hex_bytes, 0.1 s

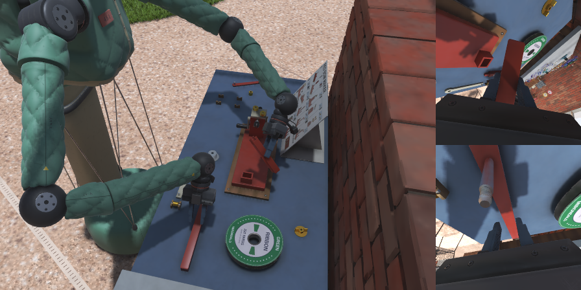R -75 1073 715, -11 87 -49, 98 0 -22, 31. L 183 961 936, -39 63 -67, 23 -64 -74, 33. Base. Camera 1131, 0 70 72, 100 0 0

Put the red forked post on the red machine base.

800800800800800800B6E7AC8138087B57F9726FFF800800800
